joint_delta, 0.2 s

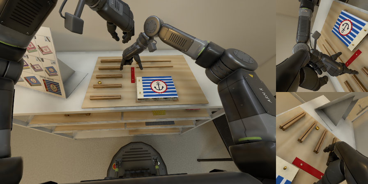R joints 97 20 -79 74 108 -70 -39, 551 10 917, 0 0 -100, 1 100 0, 71, tips 15 -11 123, 16 106 124, 6 43 77, -10 40 66, -21 39 60. L joints 105 27 -59 100 83 -86 -29, 519 41 1093, 55 15 -82, -3 99 16, 10, tips 15 -35 124, 21 -59 126, 4 -59 125, -12 -60 122, -28 -62 109. Torso joints 197. Base. Head -3 47. Camera 143 -4 1270, 57 -4 -82, -5 -100 1

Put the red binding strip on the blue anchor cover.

R500500500500500500500501t500500500i500500500m500500498r500500500l500500500 L500500500500500500500501t500500500i500501499m500500500r500500500l500500500 B500500500
